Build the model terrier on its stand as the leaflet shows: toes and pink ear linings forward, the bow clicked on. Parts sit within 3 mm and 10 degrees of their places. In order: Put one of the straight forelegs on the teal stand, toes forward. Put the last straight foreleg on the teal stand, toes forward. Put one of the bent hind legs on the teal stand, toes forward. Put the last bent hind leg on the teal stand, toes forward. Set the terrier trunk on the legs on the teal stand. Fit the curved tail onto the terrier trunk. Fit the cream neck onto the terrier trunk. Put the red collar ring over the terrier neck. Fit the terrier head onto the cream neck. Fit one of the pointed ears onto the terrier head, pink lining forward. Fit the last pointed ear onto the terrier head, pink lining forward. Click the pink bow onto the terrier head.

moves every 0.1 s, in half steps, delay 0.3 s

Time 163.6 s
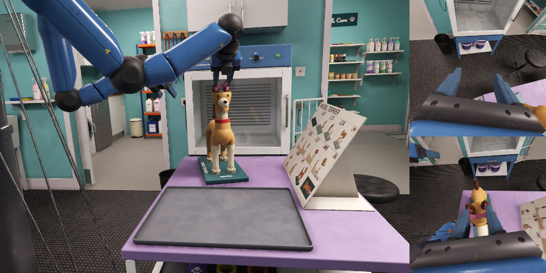C513 R515511504492570571599500511037e451501435 L455526593536564568588500453073e370520518

R499518498500498500500
R499522498
R499518498
R500510500
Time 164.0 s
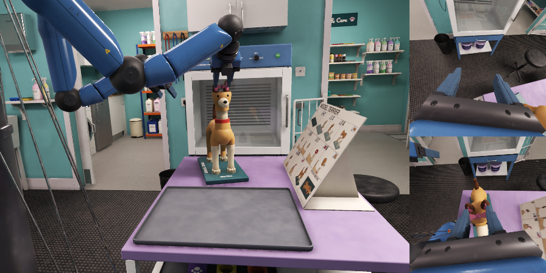C513 R515512504492570571599500511037e451501434 L455526593536565567588500453073e370520518

hold
R500504500500500500500
hold
hold
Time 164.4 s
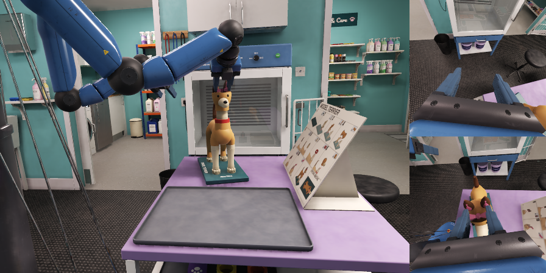C513 R515515504492569572599500511037e450501434 L455526593536564568588500453073e370520518

R500506503
R498510504
R498512504
R499516506
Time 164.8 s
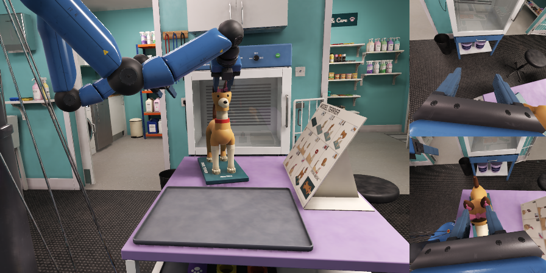C513 R515515504492569572599500511037e450502434 L455526593536564568588500453073e370520518

R499518506
R499520506
R499522506
R499520506
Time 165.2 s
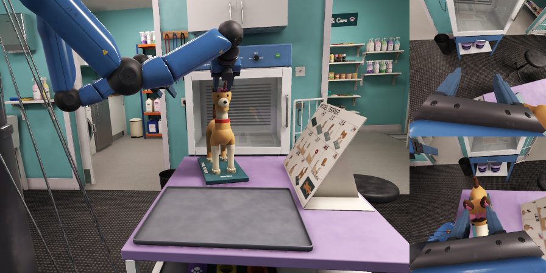C513 R515515504492569572599499511037e450502434 L455526593536564568588500453073e370520518

R499516506
R500510503
R500506503
R500500500
R500498500
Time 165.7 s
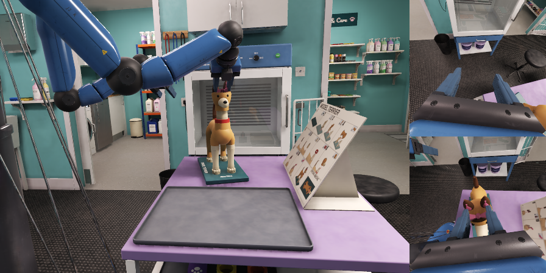C513 R515515504492569572599499511037e450502434 L455526593536564568588500453073e369520518

R498496501
R498494501
R499492498
hold
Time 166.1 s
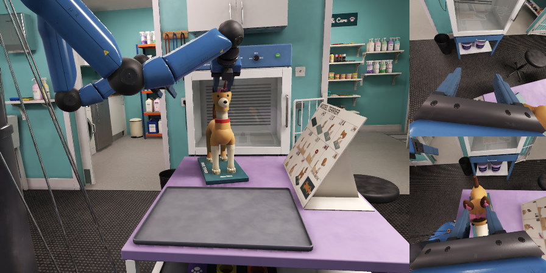C513 R515515504492569571599500511037e450502434 L455526593536565568588500453073e370520518

hold
hold
hold
hold
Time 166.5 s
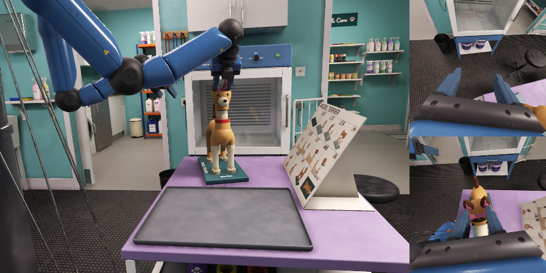C513 R515514504492569571599500511037e450501434 L455526593536565568588500453073e370520518

hold
hold
R500500500
R500502500500498500500
R500504500
R500504500
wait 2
R499500498500500500513
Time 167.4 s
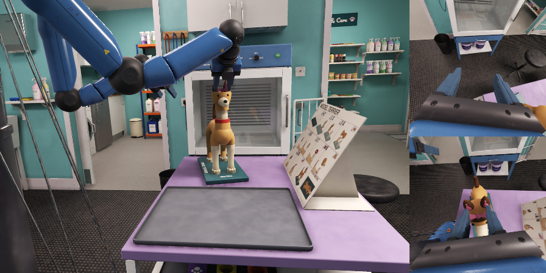C513 R515515504491570571599500512037e450501434 L455526593536565568588500453073e370520518

hold
hold
hold
hold
hold
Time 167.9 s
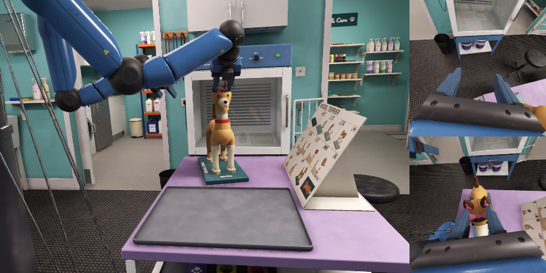C513 R515515504491569571599500512045e450501434 L455526593536565568588500453073e370520518

R500482490
R504464479500500500540
R505454471500500500540
R504450466500500500540
R504444461500500500539
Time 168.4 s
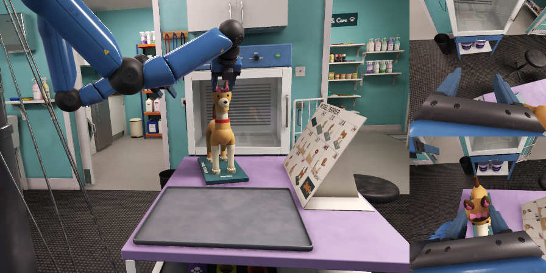C513 R515513502491570571599500512050e451501433 L455526593536565567588500453073e370520518

R505440458
R505450465
R503466475
R500482487
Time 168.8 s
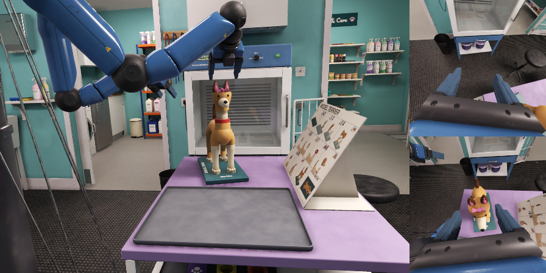C513 R516503495491570571599500512084e454499432 L455526593536564568588500453073e370520518

R500494497
hold
hold
hold
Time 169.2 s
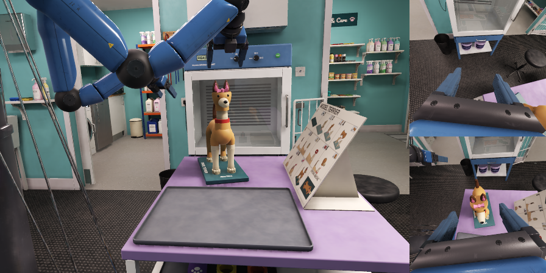C513 R517495490491569571599500512094e457497430 L455526593536564568588500453073e370520518

hold
hold
hold
hold
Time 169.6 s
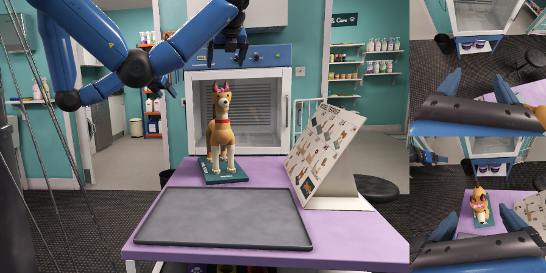C513 R517495490491570571599500512094e457497430 L455526593536565568588500453073e370520518

hold
hold
hold
hold
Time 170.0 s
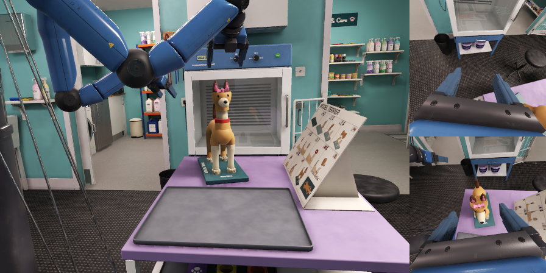C513 R517495490491570571599500512094e457497430 L455526593536564568588500453073e370520518

done
